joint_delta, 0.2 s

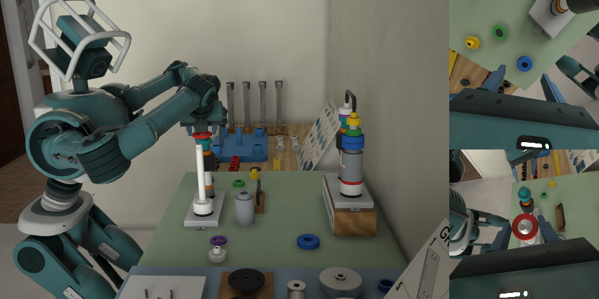R joints 101 52 -79 110 -46 68 -41, 387 -70 274, -12 74 -66, 99 16 0, 55. L joints 115 55 -105 121 -73 90 -1, 369 211 147, -4 1 -100, -91 -42 3, 74. Torso joints 286. Base. Camera 577 -1297 596, -10 95 -29, 99 9 -5

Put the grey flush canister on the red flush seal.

R500500500500500500500499 L475544469548445455721500 B500500500
